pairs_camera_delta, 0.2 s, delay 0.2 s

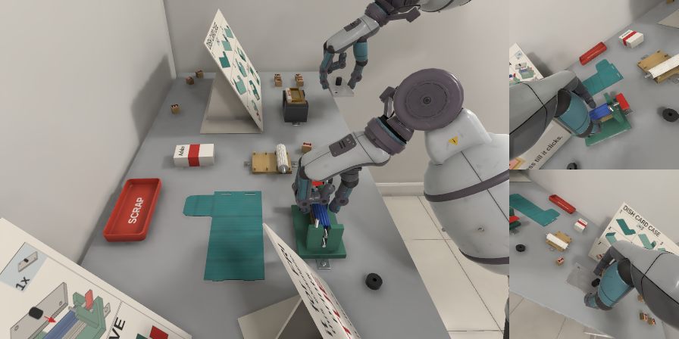R 232 -241 823, 1 78 63, -100 1 0, 32, tips 22 22 153, 22 92 154, 9 56 78. L 126 68 566, 1 78 63, 100 -5 4, 19, tips 21 -31 153, 23 -86 155, 9 -55 93. Camera 482, -1 -78 -63

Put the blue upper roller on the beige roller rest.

R: position x=+0 y=+0 z=+0 grip=-15 thumb thumb_x=+2 thumb_y=+21 thumb_z=-4 index index_x=+3 index_y=-21 index_z=-4 middle middle_x=+0 middle_y=+0 middle_z=+0 | L: position x=+0 y=+1 z=+2 rotation rx=+0.4 ry=-0.2 rz=+0.2 grip=-3 thumb thumb_x=+0 thumb_y=-4 thumb_z=+0 index index_x=+0 index_y=+4 index_z=+0 middle middle_x=+0 middle_y=+1 middle_z=+0
